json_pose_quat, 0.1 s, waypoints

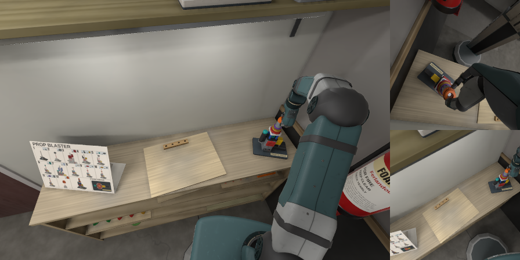R 671 -147 282, 60 -1 -80, -80 1 -60, 15, tips 13 24 124, 17 65 125, 7 43 69. Base. Head 11 51. Camera 14 186 927, 61 12 -78, 19 -98 0
{"arm": {"position": [0.671, -0.147, 0.282], "rotation": [0.223, -0.666, 0.675, -0.225], "gripper": 0.015, "thumb": [0.013, 0.024, 0.124], "index": [0.017, 0.065, 0.125], "middle": [0.007, 0.043, 0.069]}, "base": [0.000, 0.000, 0.000], "head": [0.189, 0.895]}

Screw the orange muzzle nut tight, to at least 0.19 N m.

{"arm": {"position": [0.673, -0.148, 0.284], "rotation": [0.266, -0.756, 0.556, -0.220], "gripper": 0.030, "thumb": [0.015, 0.015, 0.124], "index": [0.016, 0.078, 0.125], "middle": [0.007, 0.043, 0.071]}, "base": [0.000, 0.000, -0.001], "head": [0.178, 0.893]}
